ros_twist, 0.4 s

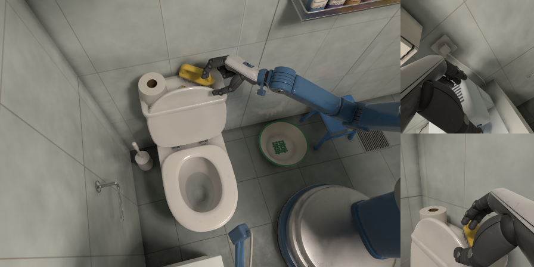R 587 -687 909, 71 -8 -70, 32 -85 42, 54, tips 21 29 177, 33 104 178, 9 104 178, -14 57 94, -31 56 85. L 834 -10 1251, 0 0 -100, -100 0 0, 136, tips 22 15 175, 30 -149 177, 6 -149 178, -18 -150 173, -40 -147 146. Camera 772 -91 1849, -9 -39 -92, -97 23 0

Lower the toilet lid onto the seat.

right_twist: {linear: {x: 0.033, y: 0.005, z: -0.113}, angular: {x: 0.00, y: 0.00, z: 0.00}}
right_gripper: {position: 0.054}
right_thumb: {thumb_x: 0.000, thumb_y: 0.000, thumb_z: 0.000}
right_index: {index_x: 0.000, index_y: 0.000, index_z: 0.000}
right_middle: {middle_x: 0.000, middle_y: 0.000, middle_z: 0.000}
right_ring: {ring_x: 0.000, ring_y: 0.000, ring_z: 0.000}
right_little: {little_x: 0.000, little_y: 0.000, little_z: 0.000}
left_twist: {linear: {x: -0.001, y: 0.000, z: 0.001}, angular: {x: 0.00, y: 0.00, z: 0.00}}
left_gripper: {position: 0.136}
left_thumb: {thumb_x: 0.000, thumb_y: 0.000, thumb_z: 0.000}
left_index: {index_x: 0.000, index_y: 0.000, index_z: 0.000}
left_middle: {middle_x: 0.000, middle_y: 0.000, middle_z: 0.000}
left_ring: {ring_x: 0.000, ring_y: 0.000, ring_z: 0.000}
left_little: {little_x: 0.000, little_y: 0.000, little_z: 0.000}
